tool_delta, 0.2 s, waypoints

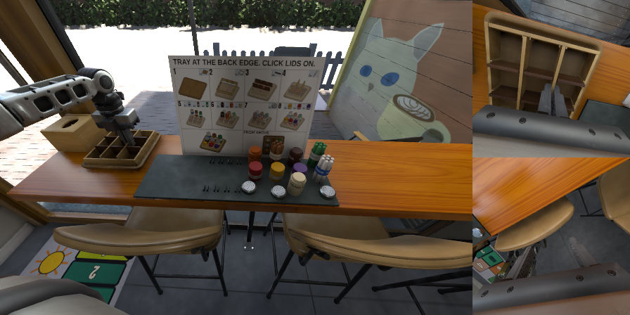R 510 224 159, 0 100 0, 96 0 -30, 70. L -370 370 472, 0 100 0, 100 0 -4, 4. Base. Head 17 43. Camera 408, 0 68 73, 100 0 0

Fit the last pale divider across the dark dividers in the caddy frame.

R500500500 L500500500500500500514 B500500500 E499500
